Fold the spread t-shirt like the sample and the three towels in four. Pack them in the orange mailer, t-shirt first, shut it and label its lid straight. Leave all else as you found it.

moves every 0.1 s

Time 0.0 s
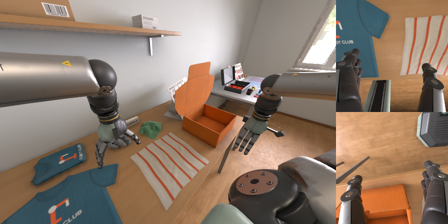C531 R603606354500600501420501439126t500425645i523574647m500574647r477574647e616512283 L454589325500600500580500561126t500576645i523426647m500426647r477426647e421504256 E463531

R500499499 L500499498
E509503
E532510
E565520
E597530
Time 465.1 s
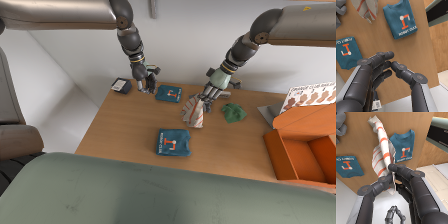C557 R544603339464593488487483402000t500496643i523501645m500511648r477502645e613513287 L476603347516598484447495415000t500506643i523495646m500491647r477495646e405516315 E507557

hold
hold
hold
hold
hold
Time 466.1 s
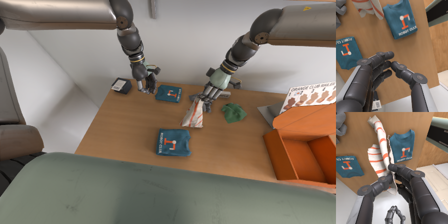C557 R544603339464593488487483402000t500496643i523501645m500511648r477502645e613513287 L476603347516598484447495415000t500506644i523495646m500491647r477495646e405516315 E507557

hold
hold
hold
hold
hold
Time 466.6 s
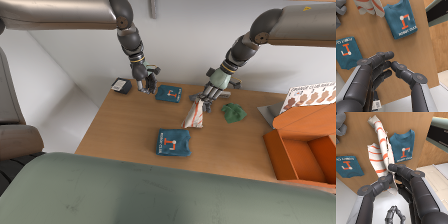C557 R544603339464593488487483402000t500496643i523501645m500511648r477502645e613513287 L476603347516598484447495415000t500506644i523495646m500491647r477495646e405516315 E507557

hold
hold
hold
hold
hold
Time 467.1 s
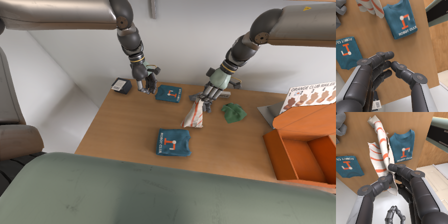C557 R544603339464593488487483402000t500496643i523501645m500511648r477502645e613513287 L476603347516598484447495415000t500506644i523495646m500491647r477495646e405516315 E507557

hold
hold
hold
hold
hold
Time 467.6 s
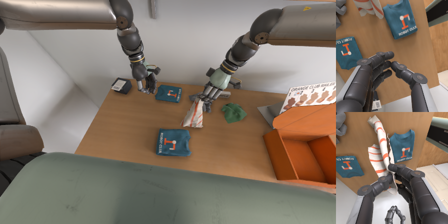C557 R544603339464593488487483402000t500496643i523501645m500511648r477502645e613513287 L476603347516598484447495415000t500506644i523495646m500491647r477495646e405516315 E507557

hold
hold
hold
hold
hold
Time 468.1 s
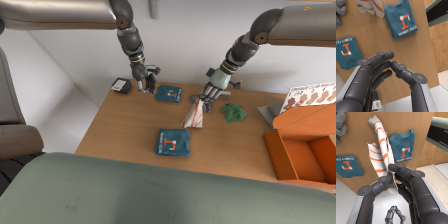C557 R544603339464593488487483402000t500496643i523501645m500511648r477502645e613513287 L476603347516598484447495415000t500506644i523495646m500491647r477495646e405516315 E507557

hold
hold
hold
hold
hold
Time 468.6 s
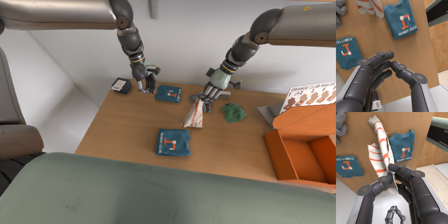C557 R544603339464593488487483402000t500496643i523501645m500511648r477502645e613513287 L476603347516598484447495415000t500506644i523495646m500491647r477495646e405516315 E507557

hold
hold
hold
hold
hold
hold
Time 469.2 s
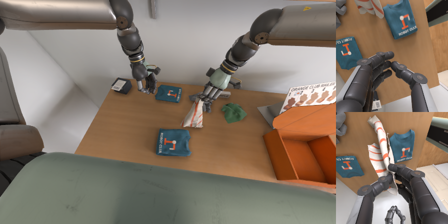C557 R544603339464593488487483402000t500496643i523501645m500511648r477502645e613513287 L476603347516598484447495415000t500506644i523495646m500491647r477495646e405516315 E507557

hold
hold
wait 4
R500497499 L498500499501503499500
R499495499501499499500 L496501498503506498500
R499493499502498499500 L493501498504509497500t500501500i500499500m500502498r500499500
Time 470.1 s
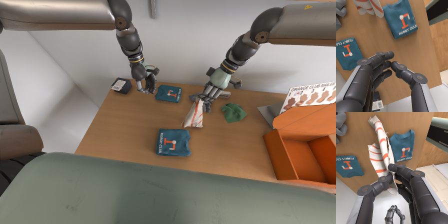C557 R544603339464593488487483402000t500496643i523501645m500511648r477502645e613512287 L476603348516598485445496417000t500506644i523495646m500491647r477495646e403516315 E507557

R498492499502498499500 L491502498505512496500t500503501i500497501m500501499r500498501
R498491500502498499500 L491503499505514495500t500507501i500494501m500498499r500495501
R498490500502498499500 L490503498506515495500t500504501i500497501m500500499r500497501
R498490500502498499500 L490503499506516495500t500506501i500495500m500497500r500495500
R498490499502497499500 L491503499506516495500t500502500i500498500m500499500r500498500
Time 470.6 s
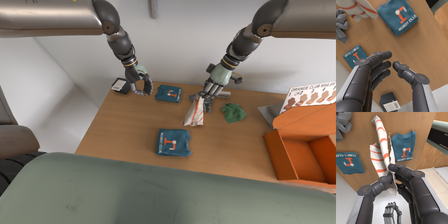C557 R543598340467594491491487401000t500496643i523501645m500511648r477502645e612509286 L471605348522597490424511436003t500511645i523491647m500491646r477491647e395519311 E507557

R499490499502497499500 L492504498506516495500t500504500i500496500m500496500r500496500
R499490500502498499500 L492504498507516495500t500502500i500499500m500498500r500498500e486503491
R498490500502498499500 L492504499507516494500t500504500i500496500m500496500r500496500e488503491
R498490500502497498500 L493503499506516494500t500502500i500498500m500498500r500498500
R498490499502497498500 L493504499506515495500t500504500i500496500m500496500r500496500
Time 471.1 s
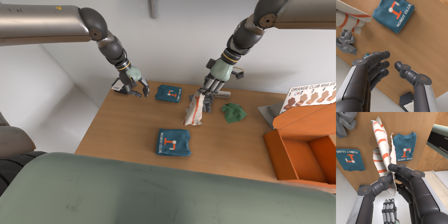C557 R542593340469595493496491400000t500496643i523501645m500511648r477502645e610505285 L467608348529595494410525464011t500515645i523486647m500486646r477486647e388521306 E507557

R498491499502498499500 L494504499506515495500t500502500i500498500m500498500r500499500
R498491499502498499500 L496505498506515495500t500504500i500497500m500497500r500497500
R498491499502497499500 L496505498506516495500t500502500
R498491499503496499500 L497505499507515494500t500503500i500497500m500497500r500497500
R498491499503494499500 L497505499508514493500i500498500m500498500
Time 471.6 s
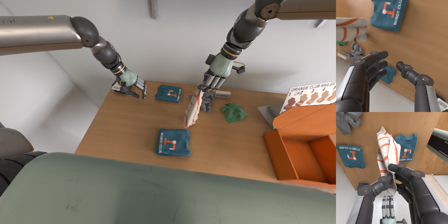C557 R541588340472596495501495400000t500496643i523501645m500511648r477502645e608502284 L464611348538593495407537494018t500518645i523483647m500483646r477483647e382525302 E507557

R497491499503492499500 L497505499509514493500t500503500i500497500m500497500r500497500
R497490499503492498500 L497505499509513493500t500502500i500499500m500499500r500498500
R497490499503492498500 L497506498508513493500t500503500i500498500m500498500r500498500
R497490500503491499500 L498506498508514492500t500502500
R497490500503491499500 L498506499509513492500t500502500i500498500m500498500r500498500
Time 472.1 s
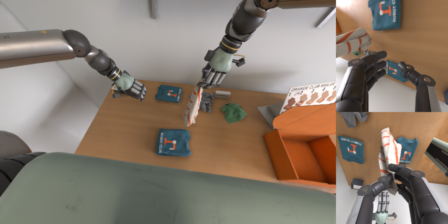C557 R539583341475597496517501402000t500496643i523501645m500511648r477502645e604498284 L463614348550587498416548525024t500522645i523480647m500480646r477480647e375531296 E507557

R497490499503492498500e490489499 L498507499509513493500
R497490498503492498500e490489498 L498507499509513493500t500502500i500497500m500497500r500497500e493513495
R497491499503491499500e491491498 L498506499509513492500i500498500m500498500r500498500
R497492499503491499500e492494499 L499507499508514492500t500503500i500497500m500497500r500498500
R497491499504492498500 L499507499509514493500t500502500i500499500m500499500
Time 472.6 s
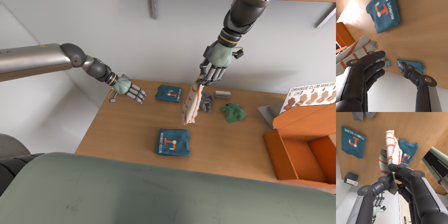C557 R537578341479598498533506406000t500496643i523501645m500511648r477502645e600493282 L462618348561579498434553553029t500524645i523477647m500477646r477477647e371538292 E507557

R497492499503492498500 L500507499509513493500t500502500i500498500m500498500r500498500
R498493499503491499500 L499506499508513492500
R498494499503491499500 L499506499509513492500t500502500i500498500m500498500r500498500
R498495498503491498500 L500507499509513493500e499512502
R498496498503491498500 L500507499509513493500t500503500i500498500m500498500r500498500e502511504
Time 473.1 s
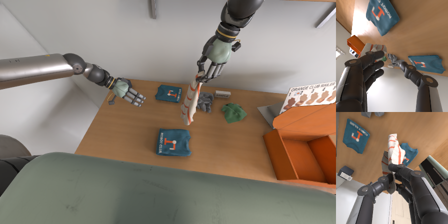C557 R535575341482598501549510413000t500496643i523501645m500511648r477502645e596489281 L462622348571570493458550576034t500526645i523475647m500475647r477475647e370542291 E507557

R498497499503490499500 L500506499510512492500t500501500
R498497499503487499500 L501505499511511492500t500502500i500498500m500498500r500498500
R499498498502485498500 L502506498512510492500
R499498498502485498500 L502506498513509492500t500502500i500498500m500498500r500498500
R498498499502485499500 L502506499513508492500i500499500m500499500
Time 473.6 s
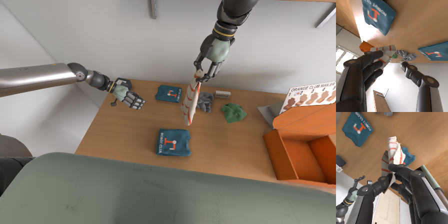C557 R534574341485599501569511428000t500496643i523501645m500511648r477502645e593487280 L462626348579560491482537591038t500529645i523473647m500473647r477473647e369546291 E507557

R499497499502485499500 L503506499513509492500t500502500i500498500m500498500r500498500
R499498499502485498500 L504506498513509492500i500499500m500499500
R499499499502484498500 L505506498513509492500t500502500i500498500m500498500
R499499499502484498500 L504506498513509493500m500499500
R500498499502486499500 L504505499512508493500m500499500r500499500
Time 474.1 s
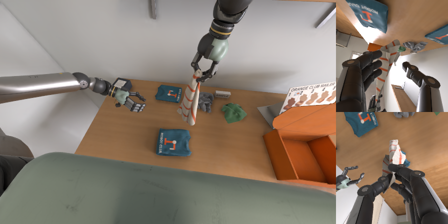C557 R533573342488599501587511452000t500496643i523501645m500511648r477501645e589484280 L464629348586550491503514599042t500531645i523471647m500471647r477471647e370550292 E507557

R500498498501488499500 L504504498510507493500t500501500m500499500
R500499498501490499500 L504503498508506495500
R500499499501493499500e492497499 L503502499506504497500
L502501498503502498500
hold
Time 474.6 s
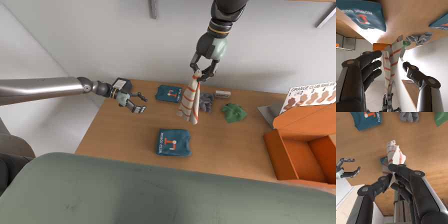C557 R532573342490599501594510467000t500496643i523501645m500511648r477501645e586482279 L465631348589544488513501599044t500531645i523470647m500470647r477470647e371552294 E507557

hold
hold
hold
hold
R502500498 L502499499
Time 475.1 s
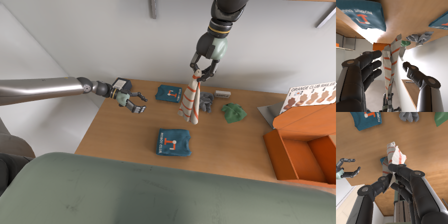C557 R532573342490599501594510467000t500496643i523501645m500511648r477501645e586482279 L465631348589544488513500599044t500531645i523470647m500470647r477470647e371552294 E507557

R503500498 L503498499
R503499498 L503498499
hold
hold
hold
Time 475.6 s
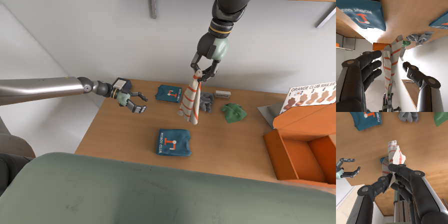C557 R533573342490599501594510467000t500496643i523501645m500511648r477501645e586482279 L466631348589544488513500599044t500531645i523470647m500470647r477470647e372552294 E507557

hold
hold
L507500497500500499500
L514501496500500498500
L521502494500500497500
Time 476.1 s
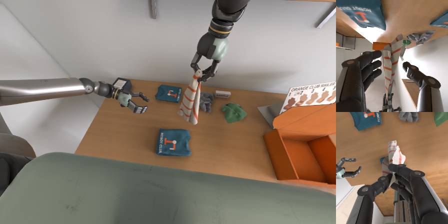C557 R533573342490599501594510467000t500496643i523501645m500511648r477501645e586482279 L468631347590543488513500599044t500531645i523470647m500470647r477470647e372553295 E507557

L525503493500500496500m500501500
L529505493499500495500
L532504493499500494500t500499500i500501500r500501500
L533505492500499494500
L533504491500499494500
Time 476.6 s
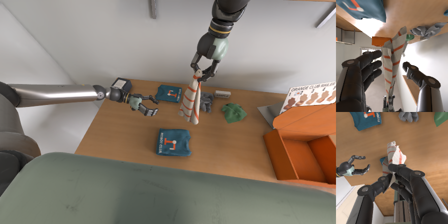C557 R533573342490599501594510467000t500496643i523501645m500511648r477501645e586482279 L484634344594533488513500599043t500531645i523471647m500471647r477471647e377560300 E507557

L532504491499500494500t500499500m500501500
L532504492499500494500r500501500
L530505493500499495500t500499500i500501500
L526504493500499496500
L521502494500500496500
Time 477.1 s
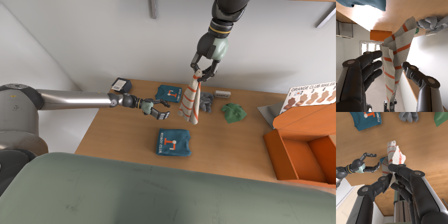C557 R533573342490599501594510467000t500496643i523501645m500511648r477501645e586482279 L500636340596523488513500599041t500530645i523472647m500472647r477472647e384569305 E507557

L515501495
L507500497500500499500
L503500498
hold
hold
hold
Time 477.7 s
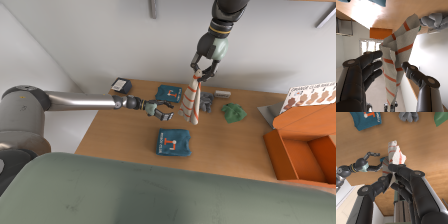C557 R533573342490599501594510467000t500496643i523501645m500511648r477501645e586482279 L505637339597521487513500599041t500530645i523472647m500472647r477472647e386572306 E507557

L504499499t500499500i500501500r500501500
L507500498t500498500i500502500m500502500r500502500
L511501498t500497499r500502499
L514501498t500494498i500504499m500503499r500504499
L516502497t500498500i500502500m500502500r500502500
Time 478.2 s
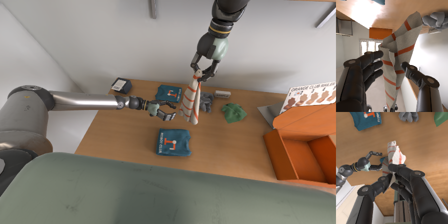C557 R533573342490599501594510467000t500496643i523501645m500511648r477501645e586482279 L509637339597521487513500599037t500528644i523474647m500473647r477474646e388573308 E507557

L517502497t500498500
L516502497t500501501i500501500
L514501497t500499500r500501500e511503507
L511501497t500496499i500503499m500502499r500503499e509501506
L509500498t500499500i500501500m500501500r500501500
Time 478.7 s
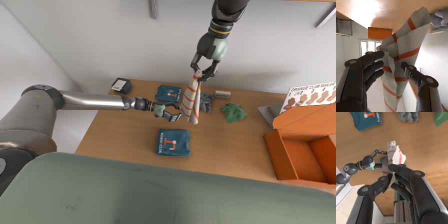C557 R533573342490599501594510467000t500496643i523501645m500511648r477501645e586482279 L516638338597521487513500599034t500526645i523476647m500475647r477475647e393575311 E507557

Lt500496500i500502500m500502500r500502500
Lt500501501i500499501r500500501
Lt500500501i500501500r500501500
hold
Lt500496499i500503499m500502500r500503499
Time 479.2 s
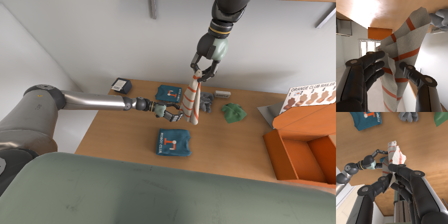C557 R533573342490599501594510467000t500496643i523501645m500511648r477501645e586482279 L518639338597521488513500599030t500524645i523477647m500477646r477477647e394576311 E507557

Lt500498500i500501500m500501500r500502500
Lt500497500i500503500m500504500r500503500
Lt500497499i500501500m500501500r500501500
Lt500499500r500501500
Lt500499500
Lt500496499i500502500m500502500r500502500
Lt500499500i500501500m500501500r500501500
Lt500498500i500503500m500504500r500503500
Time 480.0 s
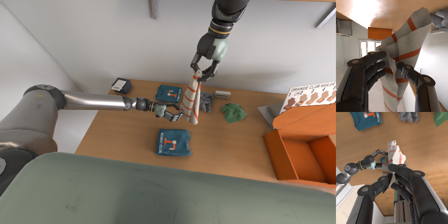C557 R533573342490599501594510467000t500496643i523501645m500511648r477501645e586482279 L518639338597521488513500599022t500519644i523481646m500480646r477481646e394576311 E507557

Lt500498500i500501500m500501500r500501500
Lt500500501
hold
Lt500497499i500502500m500502500r500502500
Lt500499500i500500501m500501500r500501500
Lt500498500i500504500m500504500r500503500
Lt500497500i500501500m500501500r500501500
Lt500499500
Li500501500
Lt500497499i500503500m500502500r500502500
Lt500499500i500501500m500501500r500501500
Lt500498500i500503500m500504500r500503500
Lt500498500i500501500m500501500r500501500
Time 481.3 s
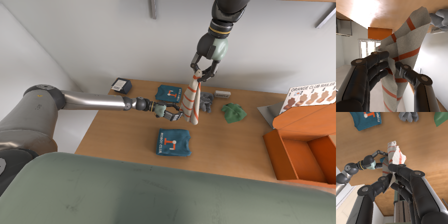C557 R533573342490599501594510467000t500496643i523501645m500511648r477501645e586482279 L518639338597521488513500599012t500515644i523486646m500485646r477486646e394576311 E507557

Lt500500501
Lt500500501
Lt500497499i500502500m500502500r500502500
Lt500499500i500501500m500501500r500501500
Lt500498500i500503500m500504500r500504500
Lt500497499i500501499m500501499r500501499
Lt500493498i500503499m500503499r500503499
Lt500490496i500504498m500504498r500504498
Li500504499
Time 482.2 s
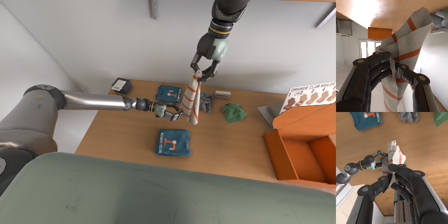C557 R533573342490599501594510467000t500496643i523501645m500511648r477501645e586482279 L518639338597521488513500599001t500508643i523490645m500489645r477490645e394576311 E507557

hold
hold
Li500501500r500501500
Lm500504499
L501498499
hold
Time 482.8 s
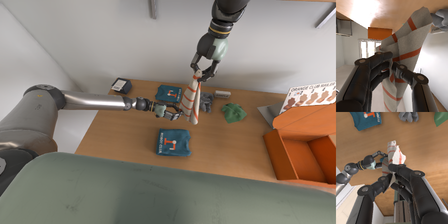C557 R533573342490599501594510467000t500496643i523501645m500511648r477501645e586482279 L518639338597521488513500599000t500505642i523493645m500489646r477493645e394576311 E507557

hold
L500499498i500501500
hold
Lt500497499
hold
Lr500501500
hold
Lm500505499
Lt500497499
L500499499
R502500498500503500500 L498498499500500502500
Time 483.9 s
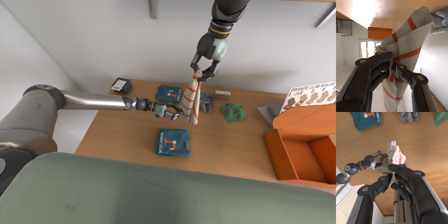C557 R533573342490599501594510467000t500496643i523501645m500511648r477501645e586482279 L518638338597521488513500599000t500505642i523494645m500489646r477494644e394576311 E507557

R503502498500506501500 L494496500500500503500t500496499i500501500
R504503498499509501500 L491494501501500505500r500501500
R506504498499512501500 L489493501501500506500m500505498
R506505498499515501500 L487492501501500507500t500496498i500501500m500506498
R507506497498516501500 L485491502501500508500r500501500
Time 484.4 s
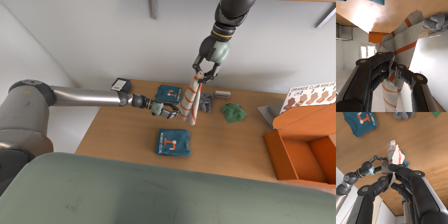C557 R534575341488599501587511452000t500496643i523501645m500511648r477501645e590485280 L513636339595529488513500599000t500505643i523495645m500489647r477494645e389569310 E507557

R506507497498516501500 L485489502501500509500
R506508498498517502500 L484488501501500509500t500496498
R507508498498517502500 L484487502501501509500
R507508498498516502500 L484487502501501510500
R506510498497516502500 L483486502500501512500
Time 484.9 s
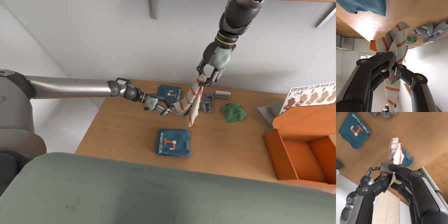C557 R538580341485599501565510424000t500496643i523501645m500511648r477501645e596490281 L503630340588546489513500599000t500505643i523495645m500489647r477495644e384557308 E507557

R506510498496516502500 L483485502499501513500
R506511498495516502500e506509505 L482484503500500514500e499473500
R506511498495516502500 L482484502500500514500e502473500
R506512498496516503500 L483482502500501513500
R506512498496515503500 L484482502499501513500
